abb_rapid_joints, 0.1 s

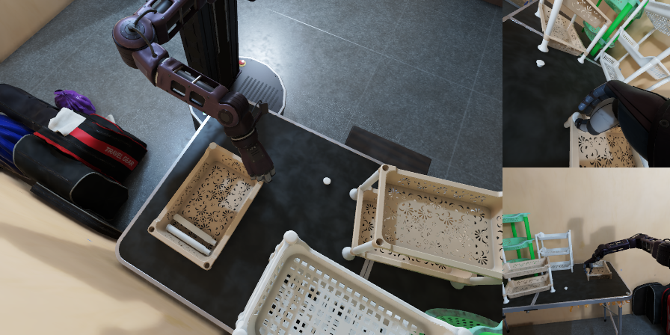R joints 95 101 -105 101 -116 45 -136, 405 -527 772, 9 4 -100, 87 -50 6, 14, tips 13 25 104, 20 52 106, 5 53 105, -8 34 55, -18 32 50. Torso joints 486. Camera 506 -802 1475, -18 35 -92, 88 48 1
MoveAbsJ [95.1,100.7,-104.7,101.5,-116.3,45.2,-136.5], vmax, fine, tool0;
g_MoveTo 14.5;
Set_thumb [13.1,25.2,104.3];
Set_index [20.3,52.0,105.5];
Set_middle [5.4,52.7,105.3];
Set_ring [-8.4,33.8,55.5];
Set_little [-18.0,32.5,49.6];
Set_torso [485.8];

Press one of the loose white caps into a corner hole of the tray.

MoveAbsJ [94.8,100.0,-104.5,102.2,-119.1,47.1,-134.4], vmax, fine, tool0;
g_MoveTo 6.5;
Set_thumb [13.1,29.2,104.3];
Set_index [20.3,46.0,105.5];
Set_middle [5.4,47.7,105.3];
Set_ring [-8.4,33.9,55.6];
Set_little [-17.7,32.8,49.3];
